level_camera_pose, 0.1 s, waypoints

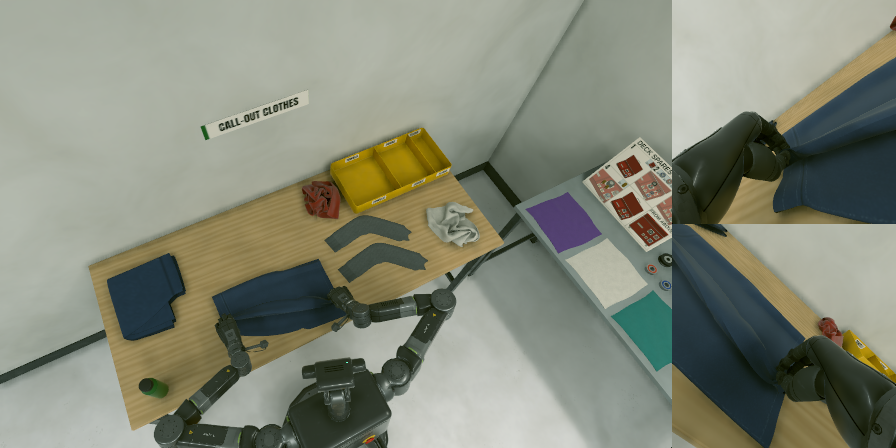R 57 1697 535, -13 98 18, -56 -22 80, 0, tips 19 52 120, 22 62 127, 4 52 123, -12 51 122, -27 53 109. L -360 1699 444, -27 82 51, 38 57 -73, 0, tips 14 -48 120, 17 -62 125, 4 -58 124, -12 -54 122, -28 -56 109. Base. Camera 1736, 3 88 47, 100 -4 0
R514924384487598518444478580000t500500500i500500500m500500500r500500500l500500500 L410925361473582551538557427000t500500500i500500500m500500500r500500500l500500500 B500500500

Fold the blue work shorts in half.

R514925384487598518444478580000t501523484i498472488m501494496 Lt506475486i502524490m501509496r500499500
